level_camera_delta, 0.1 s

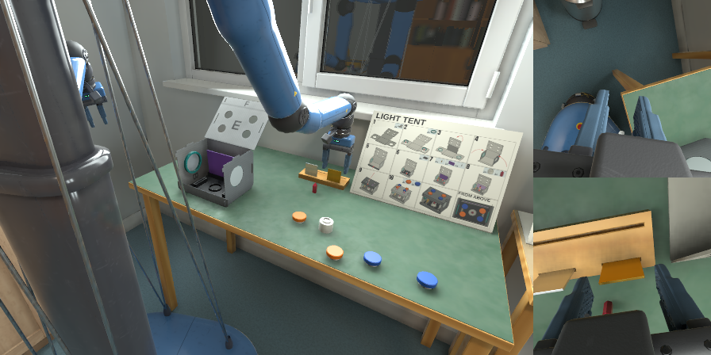R 255 452 945, 0 100 0, 86 0 -52, 68. L -563 299 957, -6 95 30, 83 -12 54, 30. Base. Camera 528, 1 47 88, 100 -2 0

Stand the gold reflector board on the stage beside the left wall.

R500513501500500500500 L500500500 B500500500
